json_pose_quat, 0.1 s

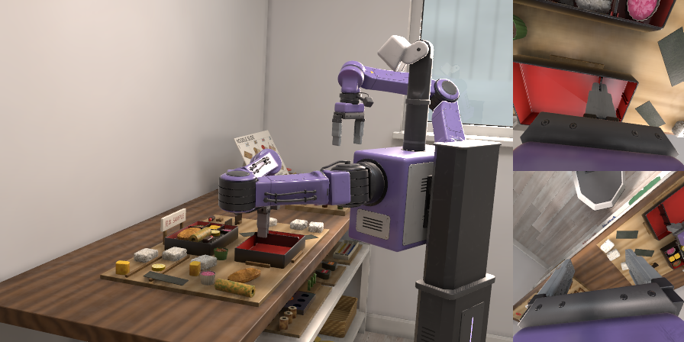R 351 -76 326, 0 0 -100, 0 100 0, 94. L 391 240 60, 0 -1 -100, 48 -88 1, 2. Base. Camera -886 1413 542, 74 -66 -17, -66 -75 4
{"right": {"position": [0.351, -0.076, 0.326], "rotation": [0.000, 0.000, 1.000, 0.000], "gripper": 0.094}, "left": {"position": [0.391, 0.240, 0.060], "rotation": [0.003, 0.969, 0.247, 0.000], "gripper": 0.002}, "base": [0.000, 0.000, 0.000]}

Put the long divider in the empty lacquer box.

{"left": {"position": [0.390, 0.240, 0.053], "gripper": 0.000}}
